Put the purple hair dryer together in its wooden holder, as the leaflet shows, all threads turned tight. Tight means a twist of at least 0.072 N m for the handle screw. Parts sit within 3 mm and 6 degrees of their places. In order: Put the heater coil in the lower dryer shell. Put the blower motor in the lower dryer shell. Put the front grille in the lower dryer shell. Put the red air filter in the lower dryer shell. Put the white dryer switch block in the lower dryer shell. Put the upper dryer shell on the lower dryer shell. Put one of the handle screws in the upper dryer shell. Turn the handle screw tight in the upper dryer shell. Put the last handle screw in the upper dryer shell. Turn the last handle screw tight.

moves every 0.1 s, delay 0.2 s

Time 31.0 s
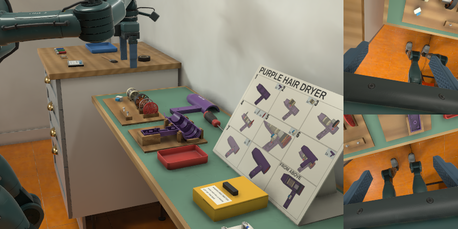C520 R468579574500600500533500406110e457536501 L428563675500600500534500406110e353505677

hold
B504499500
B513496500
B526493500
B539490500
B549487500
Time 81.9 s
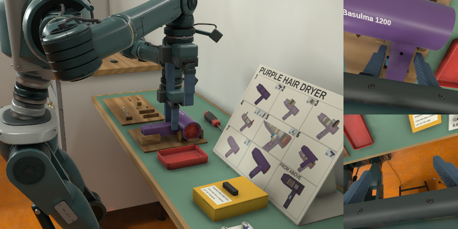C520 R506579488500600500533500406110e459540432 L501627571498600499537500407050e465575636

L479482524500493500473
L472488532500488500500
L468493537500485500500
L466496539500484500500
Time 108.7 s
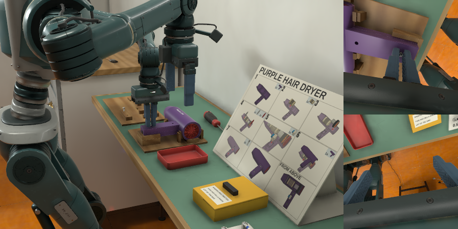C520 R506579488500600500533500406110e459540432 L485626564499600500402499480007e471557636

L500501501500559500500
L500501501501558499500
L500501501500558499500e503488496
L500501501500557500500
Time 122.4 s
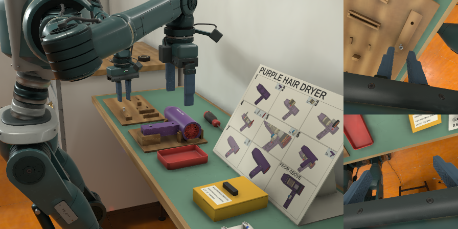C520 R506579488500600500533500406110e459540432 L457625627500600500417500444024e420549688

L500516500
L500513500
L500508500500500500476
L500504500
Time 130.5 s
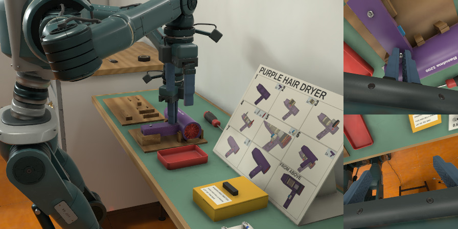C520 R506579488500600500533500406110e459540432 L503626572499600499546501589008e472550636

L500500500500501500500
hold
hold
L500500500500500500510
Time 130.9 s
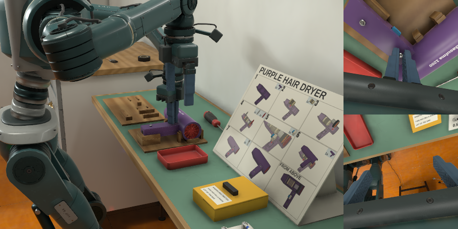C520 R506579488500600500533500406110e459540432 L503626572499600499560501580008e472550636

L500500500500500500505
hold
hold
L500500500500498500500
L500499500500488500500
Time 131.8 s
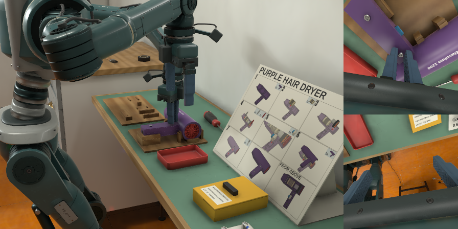C520 R506579488500600500533500406110e459540432 L503626571499600499544501590013e472551637

L500500500500442501500e500502500
L500500500500442501500
L500500500501442500500
L500500500501442500500
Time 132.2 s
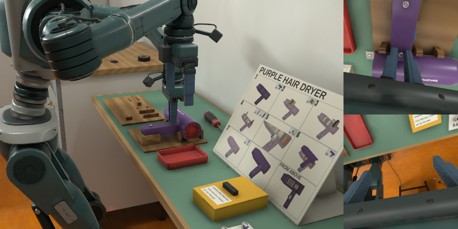C520 R506579488500600500533500406110e459540432 L503625571499600499454500589013e472551637

L500500500500442500500e500503499
L500500500500441500500
L500500500500441500500
L500500500500442500500e499504501
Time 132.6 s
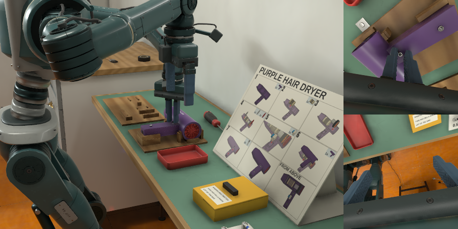C520 R506579488500600500533500406110e459540432 L503625571499600500402499522013e472553637

L500500500500442500500
L500500500500442500500e500501500
L500500500500442501500
L500500500500442500500
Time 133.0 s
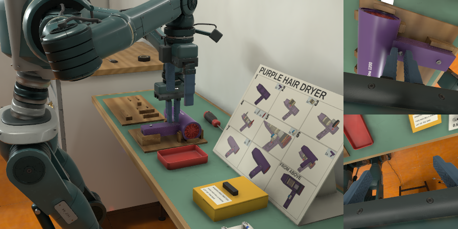C520 R506579488500600500533500406110e459540432 L503625571499600500420499439013e472555637

L500500500500442500500
L500500500500442500500e499504501
L500500500500442500500
L500500500500442500500
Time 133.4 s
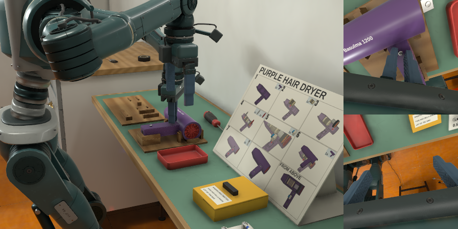C520 R506579488500600500533500406110e459540432 L503625571499600500495500400013e471557637

L500500500500442500500e498506501
L500501500500442500500
L500502500500444500500e498507500
L500502500500454500500
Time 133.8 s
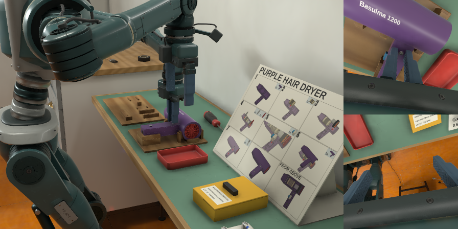C520 R506579488500600500533500406110e459540432 L503625571499600500574501432013e470560637

L500501500500467500487
L500501500500482500500
hold
hold
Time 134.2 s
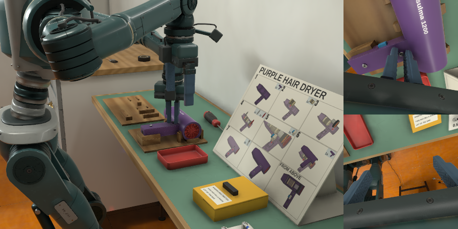C520 R506579488500600500533500406110e459540432 L503626571499600500599501487008e470562637

L500501501500503500500
L500501501500513500500
L500501501500525500500e502494500
L500501501500540500500
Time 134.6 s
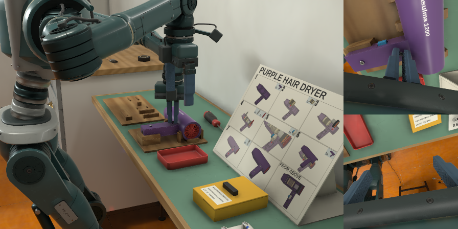C520 R506579488500600500533500406110e459540432 L503626571499600500599501485007e470562637

L500501501500552500500
L500501500500557500500
L500501500500558500500e502490500
L500501500500559500500
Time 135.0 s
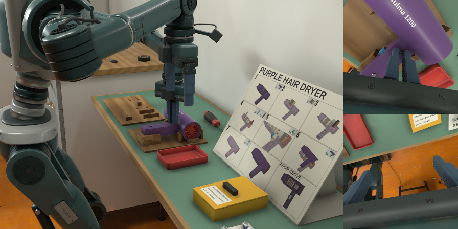C520 R506579488500600500533500406110e459540432 L503626571499600499570500429007e470560637

L500501500500559499500
L501501500500558499500
L501501500500558500500
L500501500500558500500e502494498
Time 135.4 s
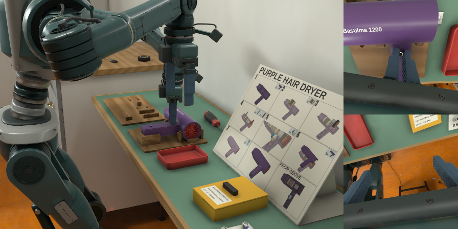C520 R506579488500600500533500406110e459540432 L503626571499600499501499400007e471557637

L500501499500558499500
L500501499500558499500
L500501499500558500500
L500501499500558500500e502495497
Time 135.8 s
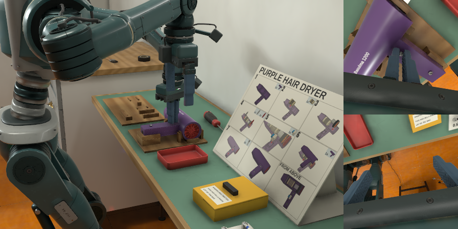C520 R506579488500600500533500406110e459540432 L503626572499600500417499444007e471555637

L500501499500558500500
L500501499500559500500
L500501499500559500500e501494499
L499501499500558500500
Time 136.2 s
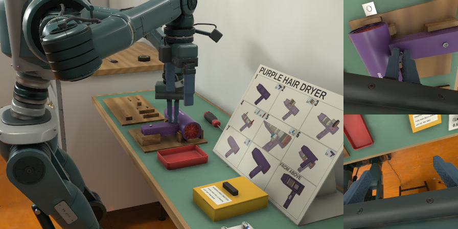C520 R506579488500600500533500406110e459540432 L503626572499600500404499527007e472553636

L499501499500558500500
L499501499499558500500
L499501500499558500500e500497501
L499501500500558500500
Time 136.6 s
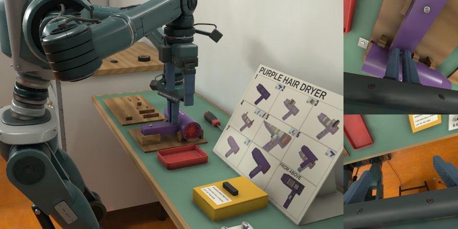C520 R506579488500600500533500406110e459540432 L503626571499600500450499586007e472551636

L499501500500556500500
L499501500500546500500
L499501500500533500500
L499501500500518500500
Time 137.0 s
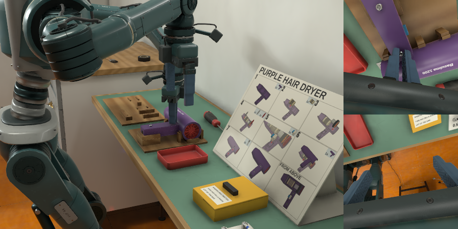C520 R506579488500600500533500406110e459540432 L503626571499600500533501594007e472550636

hold
hold
L499501500500500501510
L499501500500500501505
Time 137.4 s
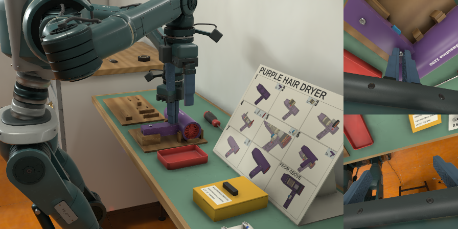C520 R506579488500600500533500406110e459540432 L503626571500600499560501580007e472550636

L500500500500497500500
L501499501500487500500e500497501
L500498500500475500500
L500498500500459500500
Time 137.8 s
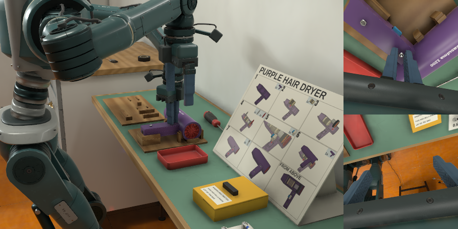C520 R506579488500600500533500406110e459540432 L503626571499600499558501582012e472550636

L500499500500448500500e500500500
L500499500500443500500
L500499500500442500500
L500500500500441501500e500504499
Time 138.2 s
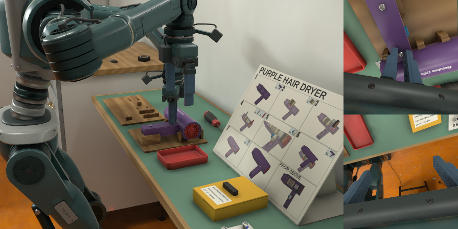C520 R506579488500600500533500406110e459540432 L503625571499600499497501600012e472550636

L500500500500442501500
L500500499500442500500e500503499
L500500500500443500500
L500500500500442500500e500501500
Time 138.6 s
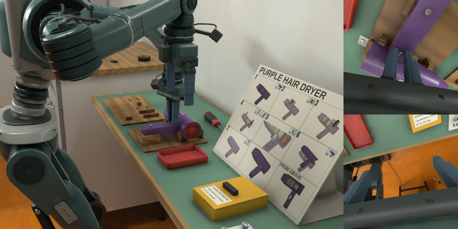C520 R506579488500600500533500406110e459540432 L503625571499600499421500561012e472552637

L500501500500441501500
L500500500500442501500
L500500501500442501500e499504501
L500500500500441500500
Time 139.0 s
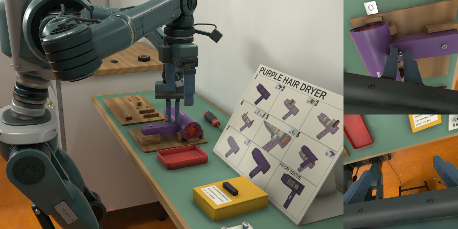C520 R506579488500600500533500406110e459540432 L503625571499600499402499479012e472554637

L500500499501442500500
L500500500500443500500e500503499
L500500500500443500500
L500500500500442500500
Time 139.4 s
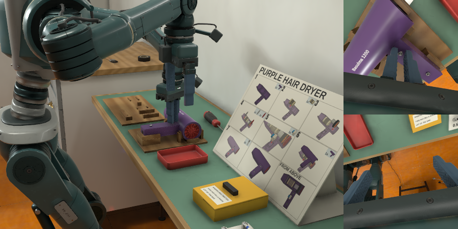C520 R506579488500600500533500406110e459540432 L503625571499600500454499411012e471555637

L500500500500442500500e499506500
L500500501500442501500
L500500500500442501500e499505500
L500501500500442500500
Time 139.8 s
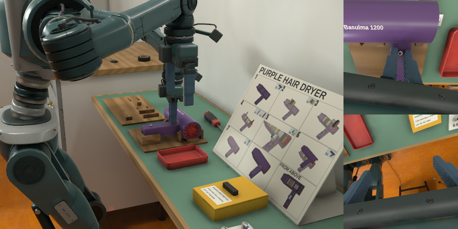C520 R506579488500600500533500406110e459540432 L503625571499600500528500404012e471557637

L500502500500444500500
L500502500500454500500e499504500
L501501500500467500488
L500501500500482500500
